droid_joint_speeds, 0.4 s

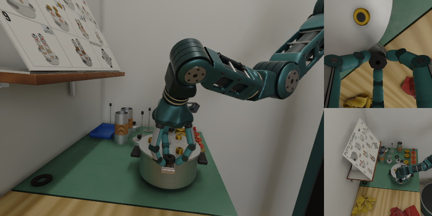R joints -29 44 59 -41 -107 -89, 558 186 126, -1 0 -100, -29 96 0, 30, tips 0 -24 151, 21 12 152, -19 11 152. Torso joints 726. Base. Camera 576 568 341, 2 -97 -22, -100 -4 7

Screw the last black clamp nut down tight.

[0.08, -0.43, 0.82, 0.53, 0.88, -1.84, 0.76, 0.000, -0.008, 0.001, 0.002, 0.002, 0.001, -0.003, 0.003, 0.002, 0.000, 0.000, 0.000, 0.000]
